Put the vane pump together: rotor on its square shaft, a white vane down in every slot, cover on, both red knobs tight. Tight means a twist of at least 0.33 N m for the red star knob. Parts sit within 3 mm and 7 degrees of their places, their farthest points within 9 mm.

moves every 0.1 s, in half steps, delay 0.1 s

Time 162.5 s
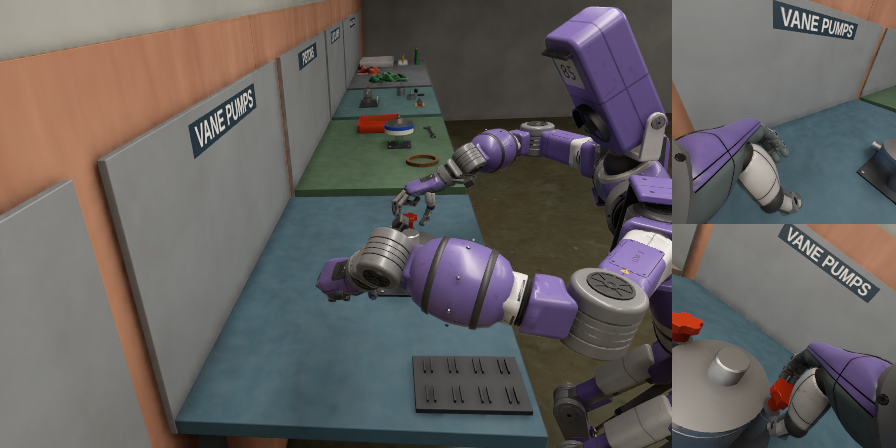C525 R544648566468595501405468502051t515513624i523580625m506580625r490540566e644610609 L501628446523582552591500459053t515487624i524419626m506419625r490460566e580603384

R500502500499498506500
hold
hold
R506502501
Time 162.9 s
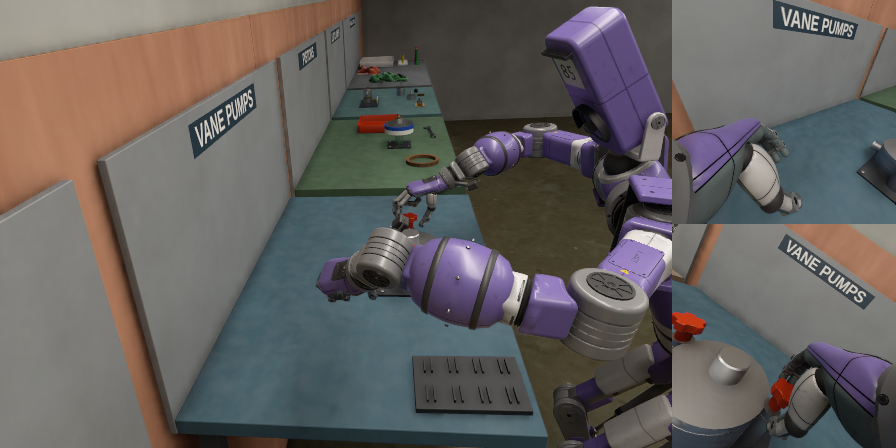C525 R544648566466594500406465502051t515513624i523580625m506580625r490540566e646611610 L501628446523582552591500459053t515487624i524419626m506419625r490460566e580603384

R510502504
R509500522
R508500538
R522500540
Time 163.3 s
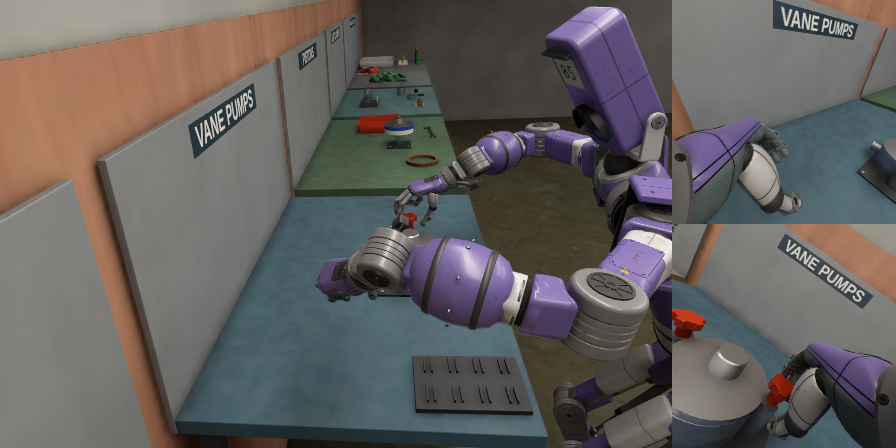C525 R546648570466594500406466501052t515513624i524582625m506580625r490540566e649610610 L501628446523582552591500459053t515487624i524419626m506419625r490460566e580603384

R540502531
R550500506i500497500
R550500482i500495500
R533500459
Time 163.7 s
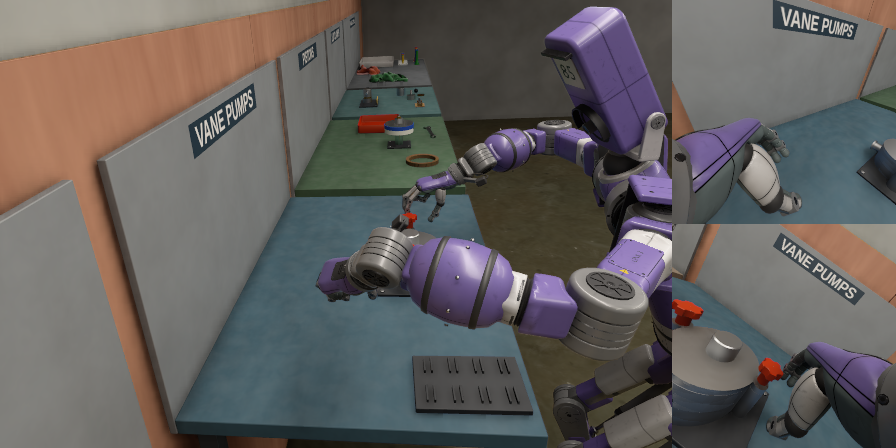C525 R554648573465594501406465503053t515513624i521582625m506580625r490540566e658610612 L501628447523582552591500459053t515487624i524419626m506419625r490460566e580603384

R515500444i502495500
R500502435i504500500
R491502442i503506501
R472506447i503507501m502506502e439504490
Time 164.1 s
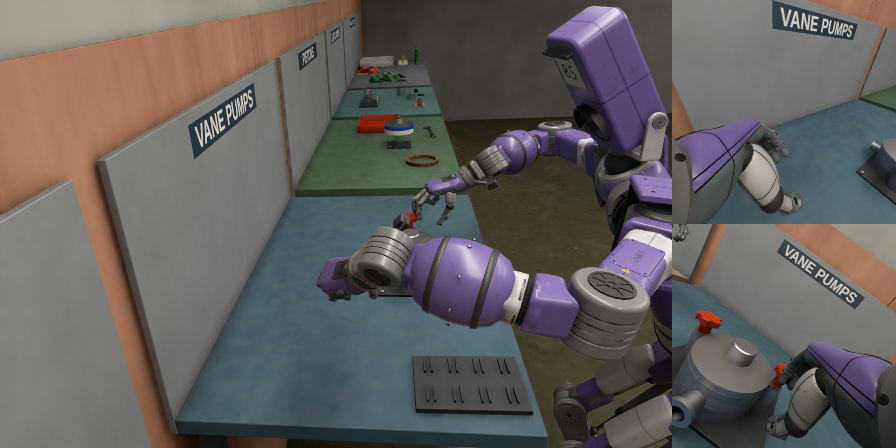C525 R557647563465594501407465503045t515513624i524577625m505571622r490540566e654611611 L502628446523582552591500459053t515487624i524419626m506419625r490460566e580603384

R453508464501498496500i501504500m502512503e433502489
R442510493i500502500m502516504e443498489
R444510523i499500500m501518504e467500493
R463504543i499500500m499512502
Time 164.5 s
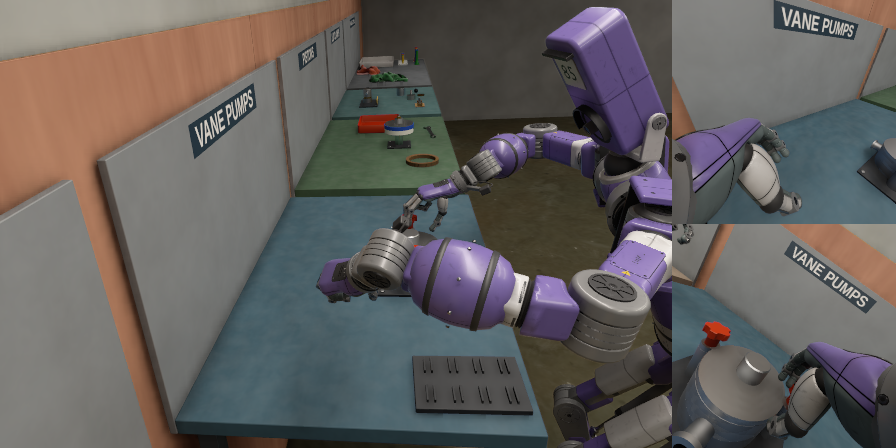C525 R547649560466594501406466502053t515513624i524581625m508584626r490540566e644611609 L501628446523582552591500459053t515487624i524419626m506419625r490460566e580603383

R486500548
R500498549m499496500
R506500548m499493499
R522500542m500493499
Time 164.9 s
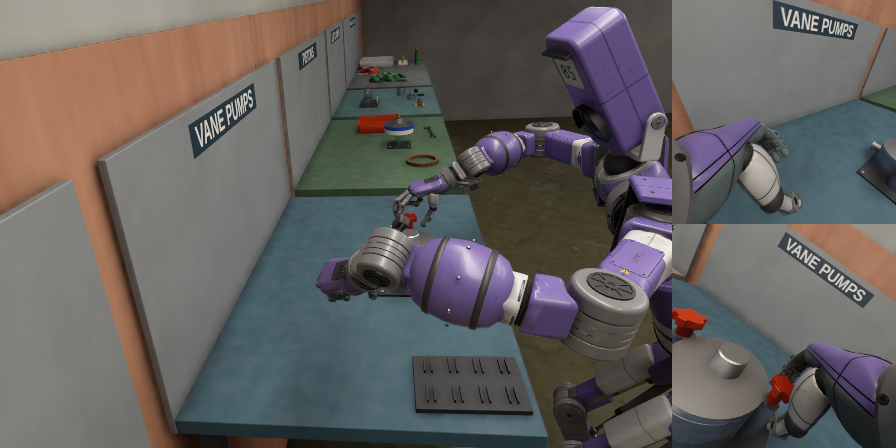C525 R546649570466594501406466502055t515513624i524583625m506584626r490540566e649610610 L501628446523582552591500459053t515487624i524419626m506419625r490460566e580603384

R540500531i499497500
R550500506i499496500
R550500480i500494500
R533500459i501494500
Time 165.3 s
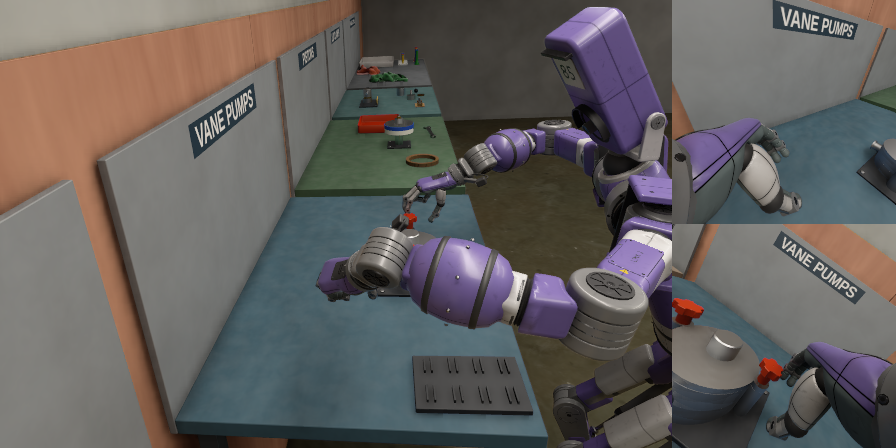C525 R554649573466594502406466503053t515513624i521582625m507581625r490540566e658610611 L501628447523582552591500459053t515487624i524419626m506419625r490460566e580603384

R515502444i502495500
R500504439
R489504443i503505500
R472506447i502506500
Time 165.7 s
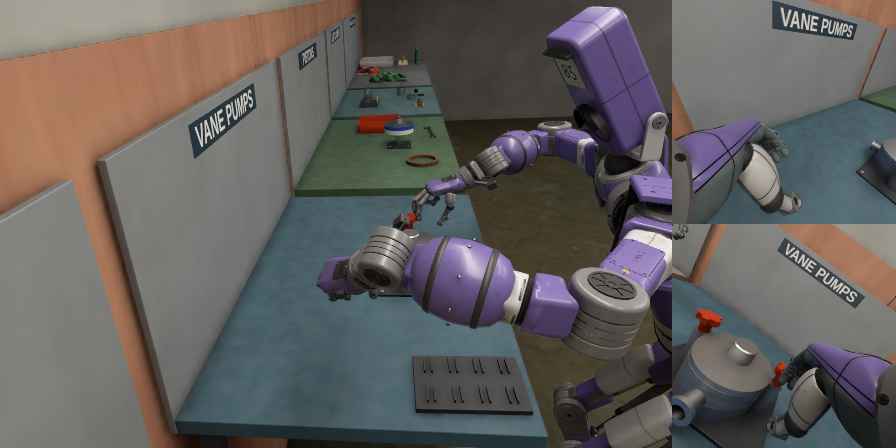C525 R557648564465594502406465503045t515513624i523576625m505570623r490540566e654611611 L502628447523582552591500459053t515487624i524419626m506419625r490460566e580603384

R454508458i501504500m502512503e435502489
R443510491m502517504
R442508523500500498500m501519504
R460504544i499501500m499512502
